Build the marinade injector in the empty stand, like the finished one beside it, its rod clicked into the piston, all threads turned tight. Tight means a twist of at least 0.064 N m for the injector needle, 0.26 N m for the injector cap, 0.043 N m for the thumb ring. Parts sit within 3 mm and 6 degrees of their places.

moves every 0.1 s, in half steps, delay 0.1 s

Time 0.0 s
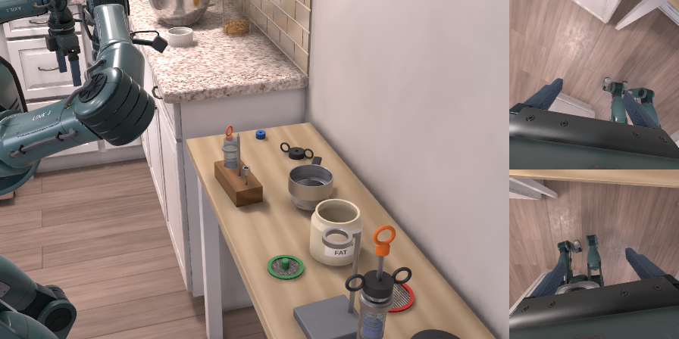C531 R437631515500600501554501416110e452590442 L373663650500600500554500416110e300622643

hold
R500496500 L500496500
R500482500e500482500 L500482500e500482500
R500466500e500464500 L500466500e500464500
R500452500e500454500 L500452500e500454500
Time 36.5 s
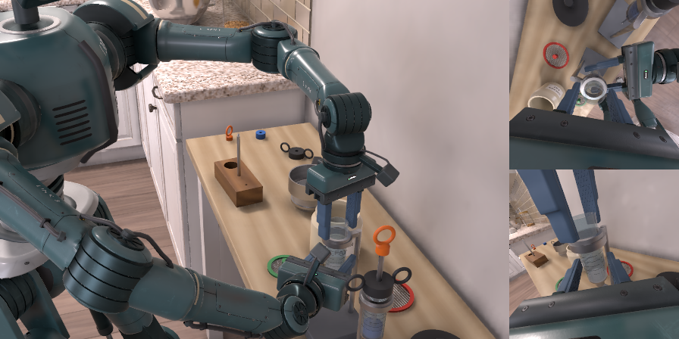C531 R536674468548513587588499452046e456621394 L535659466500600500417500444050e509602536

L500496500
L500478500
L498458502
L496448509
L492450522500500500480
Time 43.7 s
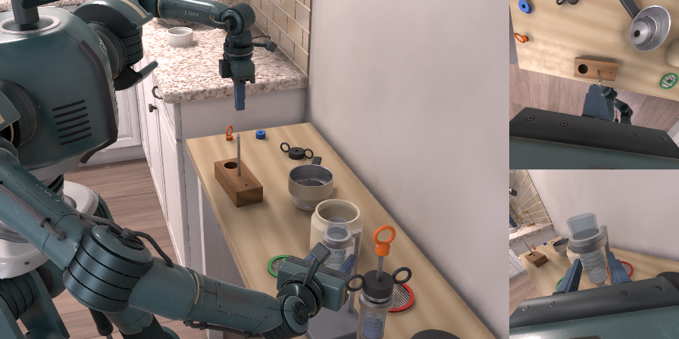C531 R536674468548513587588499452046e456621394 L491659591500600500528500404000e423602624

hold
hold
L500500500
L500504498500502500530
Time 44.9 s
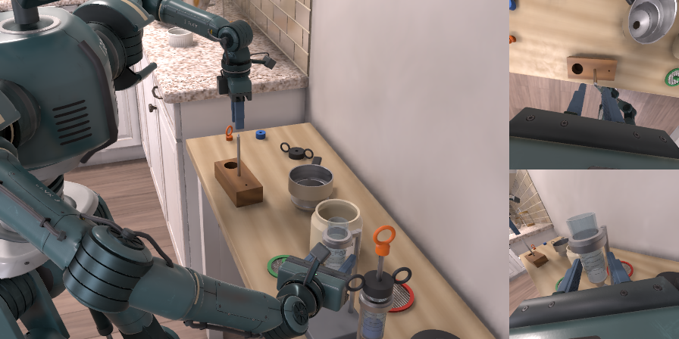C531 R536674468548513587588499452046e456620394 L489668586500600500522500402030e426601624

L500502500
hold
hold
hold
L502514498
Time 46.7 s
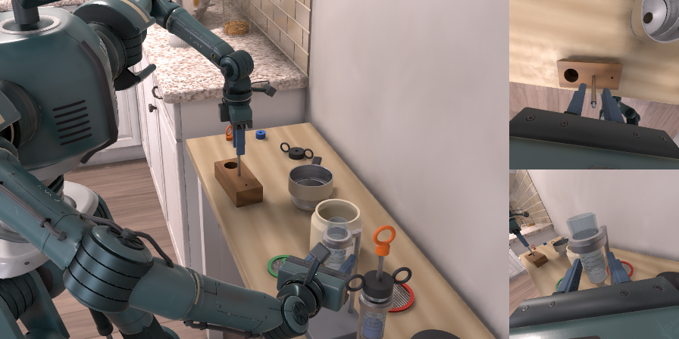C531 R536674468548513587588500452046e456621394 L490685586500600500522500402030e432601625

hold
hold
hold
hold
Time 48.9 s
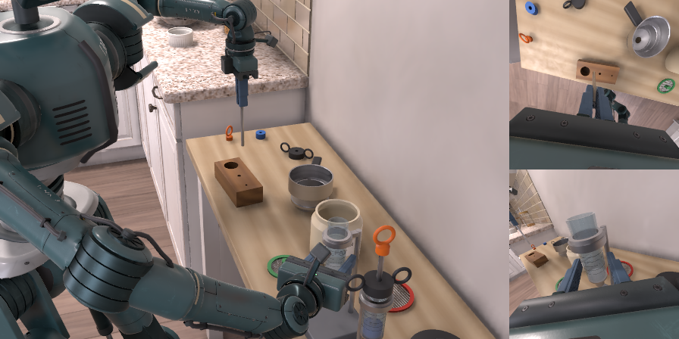C531 R536674468548513587588499452046e456621394 L492657597500600499535499406007e422602624

L527500611502458500500e506502501
L525506611502458500500e510500500
L524512609502460500500e519500502
L522516610500460500500e527498503
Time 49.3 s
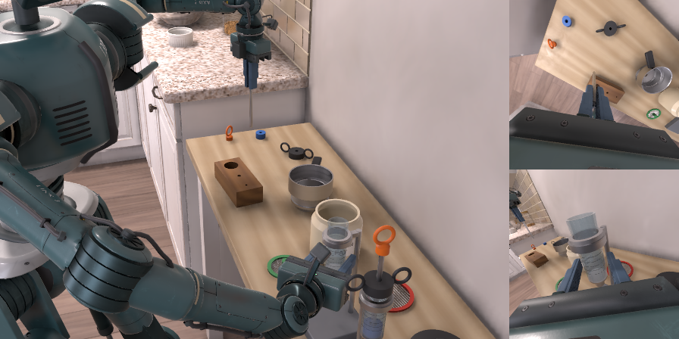C531 R536674468548513587588500452046e456621394 L497656620500600499562499421007e422603624

L521518612502458500500e531502502
L519516612502460500500e539504502
L519516611502466500500e545502501
L517522594502476500500e549500500
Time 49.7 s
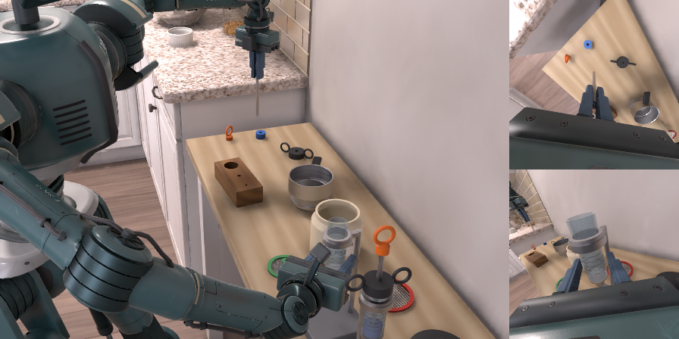C531 R536674468548513587588500452046e456620394 L501660643500600499582499443007e429603624

L514536569502488500500e540502498
L510542539
L503542516
L501532504
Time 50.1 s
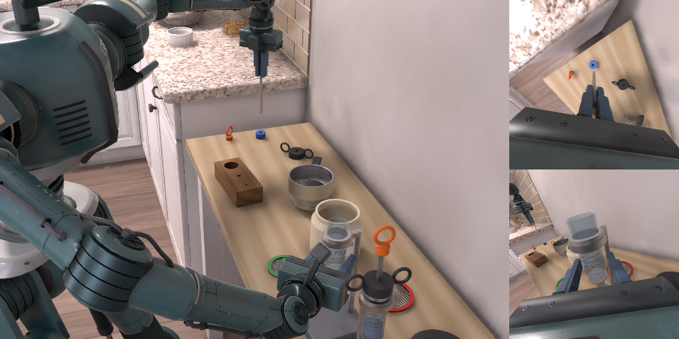C531 R536674468548513587588500452046e456621394 L504666658500600499588499453007e437603624

L500520500
L502510500
hold
L500500500
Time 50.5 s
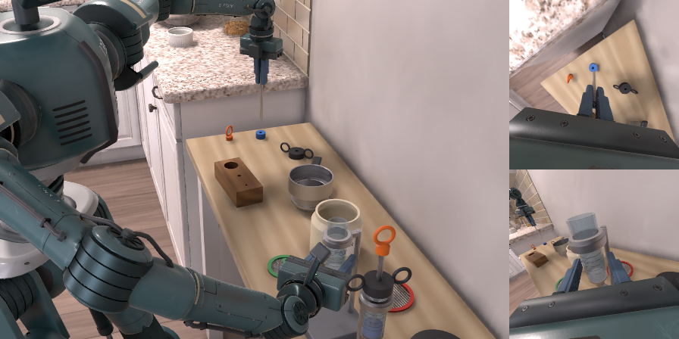C531 R536674468548513587588499452046e456621394 L504671659500600500588500453007e438603624

hold
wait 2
L498518500
L495534503
L495544503500500502500
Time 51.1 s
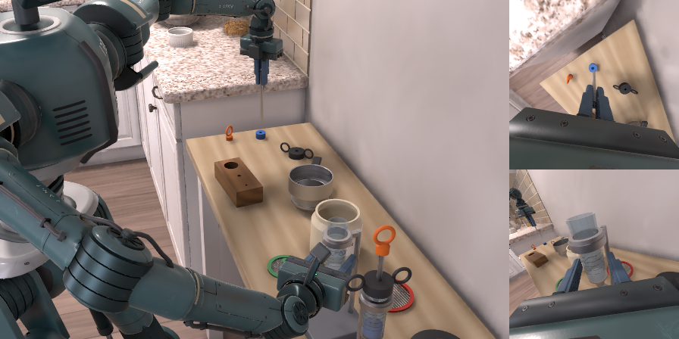C531 R536674468548513587588499452046e456621394 L504672659500600500588499453007e438603624

L498542500
L500532500
L500522500
L500518500
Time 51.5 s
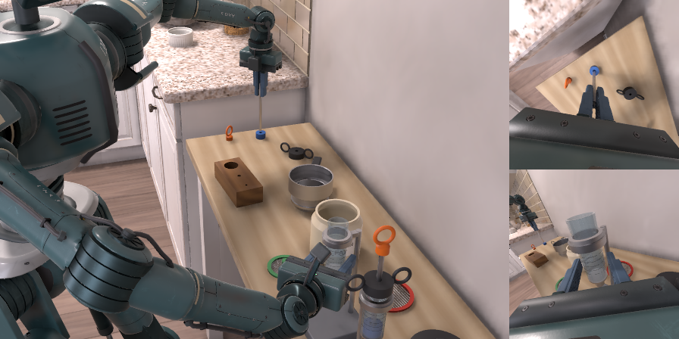C531 R536674468548513587588500452046e456621394 L503681659500600500588500453007e441604624

L500516500
L500514500
L500512500
L500512500
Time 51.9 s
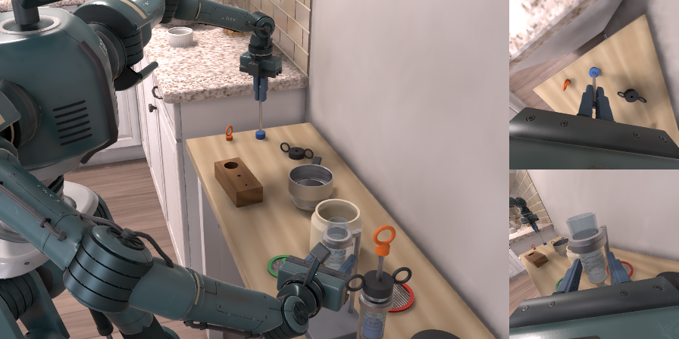C531 R536674468548513587588499452046e456621394 L503684659500600500588500453007e442604624

hold
L500512500
hold
hold
L500488500e488504500
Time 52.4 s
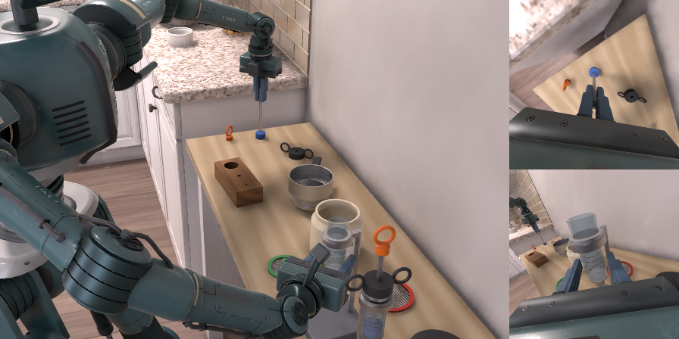C531 R536674468548513587588499452046e456621394 L503684659500600500588500453007e443604624

L500462502e480504502
L500432500
L501418494
L511418473
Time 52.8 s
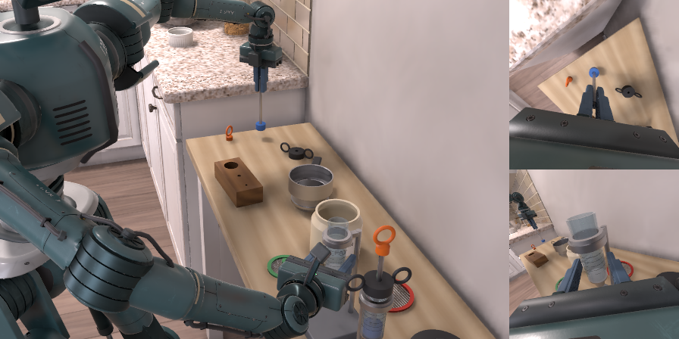C531 R536674468548513587588499452046e456621394 L503674659500600500588500453007e439604624

L523428450
L531440424
L536452407e504504497
L536462399
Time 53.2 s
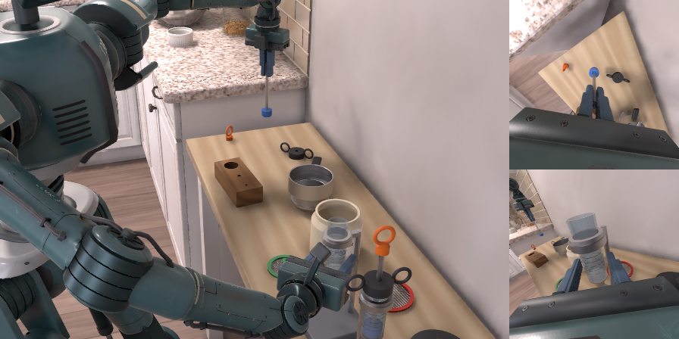C531 R536674468548513587588499452046e456621394 L508660647499600500588501453007e437602624

L534470397
L529476392
L529478390
L525480391
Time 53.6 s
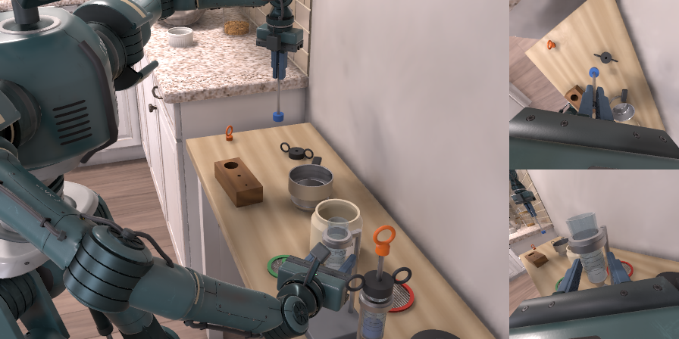C531 R536674468548513587588499452046e456620394 L516654625499600500588501453007e440602624

L522480389
L520480390
L518482388
L514482389
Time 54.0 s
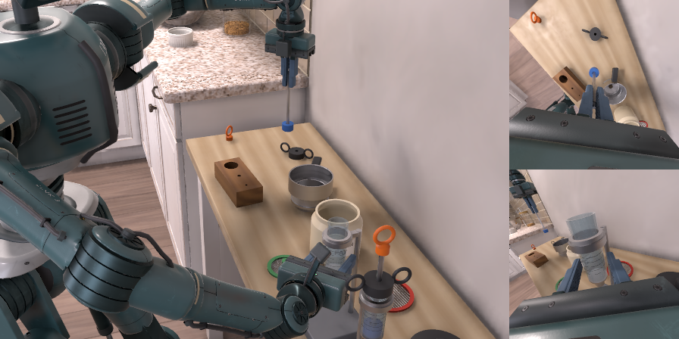C531 R536674468548513587588499452046e456621394 L521649602500600500588501453007e448601623

L512480389
L512476389
L512474389
L512472389
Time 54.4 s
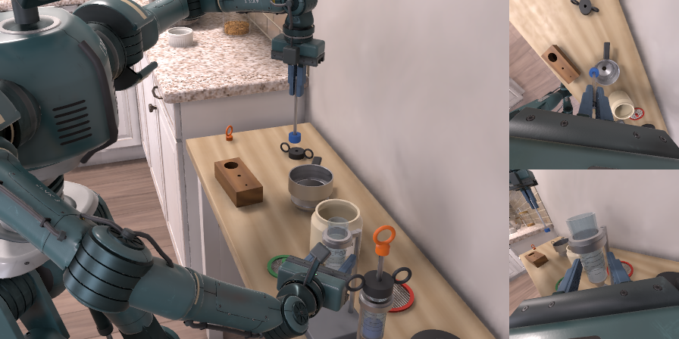C531 R536674468548513587588499452046e456621394 L524645578499600501588501453007e460601619

Re500502500 L510472392e570488461
L509470392e570480455
L509468392
L507468392
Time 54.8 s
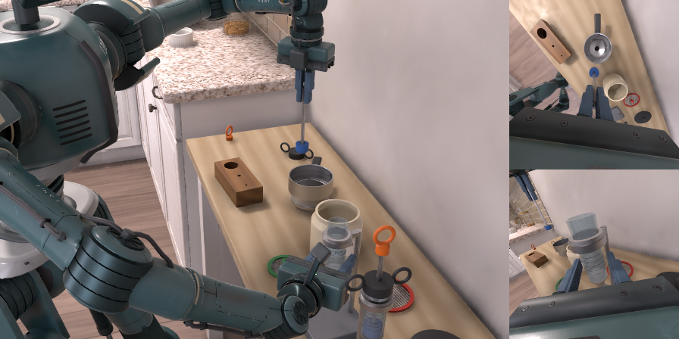C531 R536674468548513587588499452046e456621394 L526639555500600501588501453007e476599611

L509464392
L509462392
L509460392
L509460394
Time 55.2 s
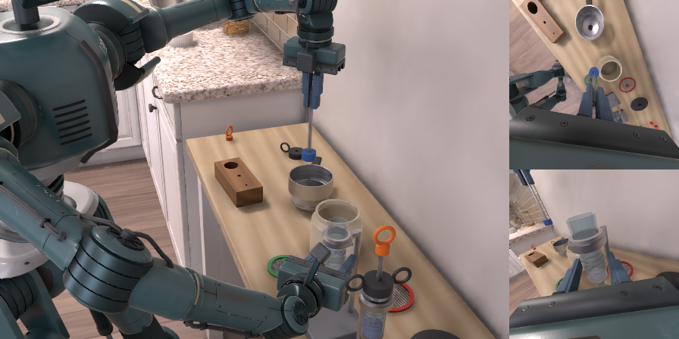C531 R536674468548513587588500452046e456621394 L528631532499600501588501453007e491595597

L509458396
L509456396e539464410
L509456394e528448408
L509456396e520448406
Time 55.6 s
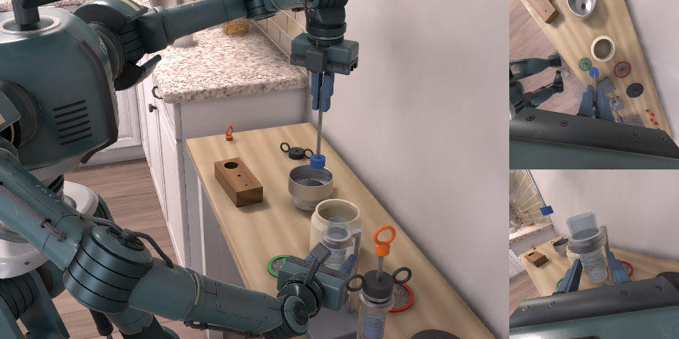C531 R536674468548513587588500452046e456621394 L531622509499600501588501453007e502589578

L511456396e514456401
L511456396e504452399
L514456397e496454393
L514460399e490468392
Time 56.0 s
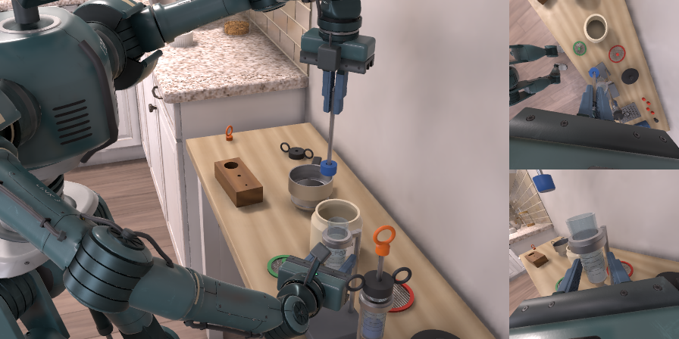C531 R536674468548513587588500452046e456621394 L533612487499600501588501453007e505578556

L513470403
L511492426
L507514454
L504528481
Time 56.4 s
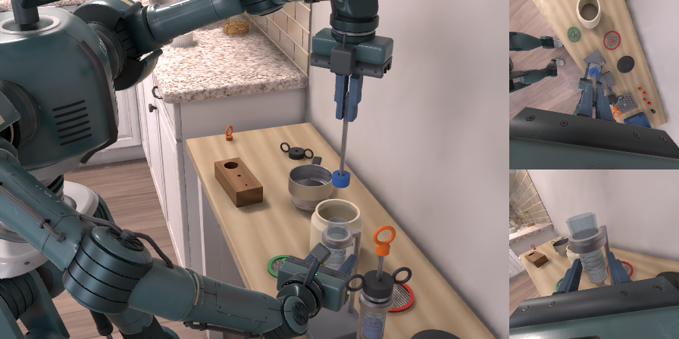C531 R536674468548513587588500452046e456621394 L536608469500600501588501453007e503573534

L503532495
L502524502
L500514502
hold
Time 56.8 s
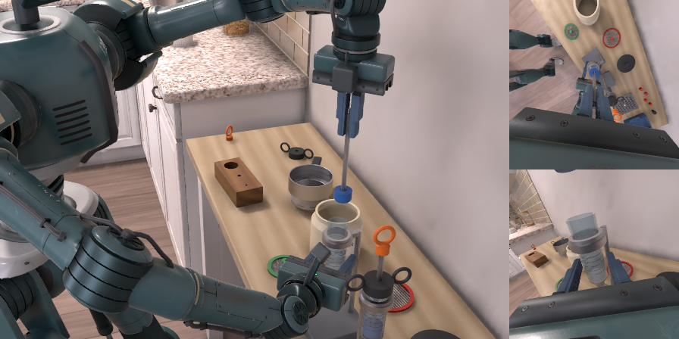C531 R536674468548513587588500452046e456621394 L536613468500600500588500453007e504576533

hold
hold
L494512493
L489526488
L492536489
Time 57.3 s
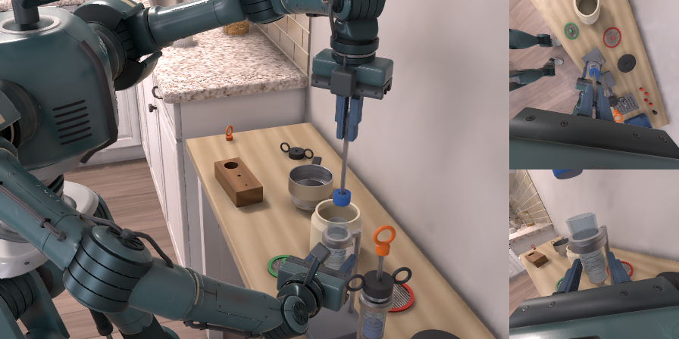C531 R536674468548513587588499452046e456621394 L536616467500600500588500453007e504577533

L495536495498500500500
L498528500
L500518500
L500514500
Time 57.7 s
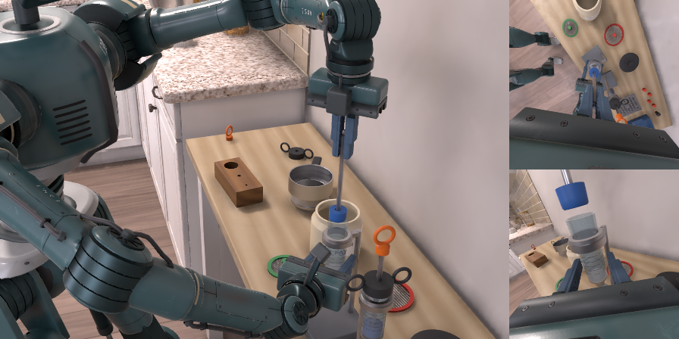C531 R536674468548513587588500452046e456621394 L535622466500600500588500453007e506580534

L500514500
L500512500
L500512500
L500508500
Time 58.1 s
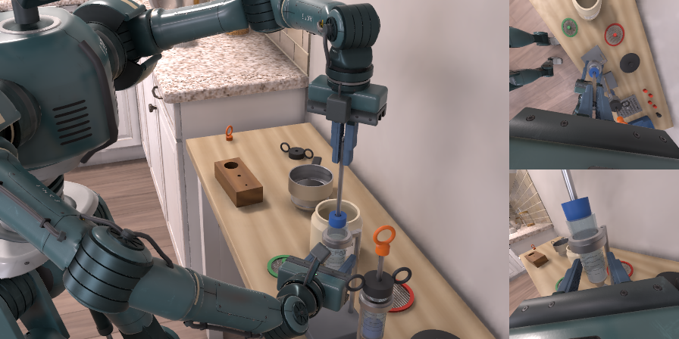C531 R536674468548513587588499452046e456621394 L535625466500600500588500453007e506581534

hold
hold
hold
L500518498
L500536498
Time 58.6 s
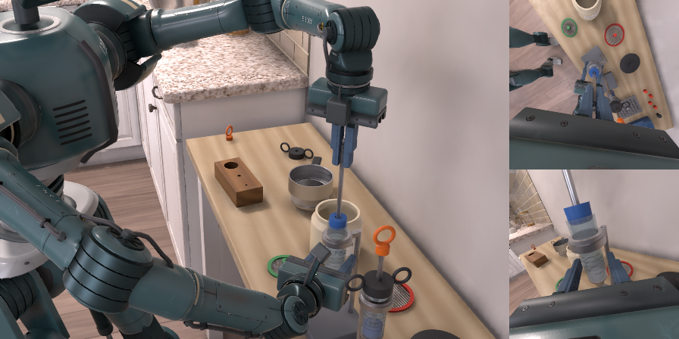C531 R536674468548513587588500452046e456621394 L535626466500600500588500453007e506582534

L500552500
L498558500
L498562500
L500560498
